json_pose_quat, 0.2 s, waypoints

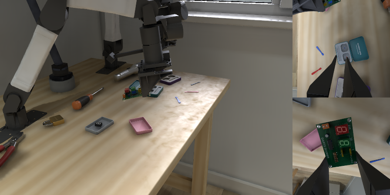R 406 -96 90, 14 2 -99, -37 93 -4, 59. L 348 114 147, 10 -57 -82, -88 32 -34, 20. Camera 733 -842 441, -36 83 -42, 92 39 -2
{"right": {"position": [0.406, -0.096, 0.090], "rotation": [0.070, -0.189, 0.979, -0.005], "gripper": 0.059}, "left": {"position": [0.348, 0.114, 0.147], "rotation": [0.116, 0.509, -0.805, 0.281], "gripper": 0.020}}

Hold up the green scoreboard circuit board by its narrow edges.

{"right": {"position": [0.409, -0.070, 0.093], "rotation": [0.074, -0.122, 0.990, 0.007], "gripper": 0.049}, "left": {"position": [0.344, 0.097, 0.147], "rotation": [0.146, 0.539, -0.776, 0.293]}}
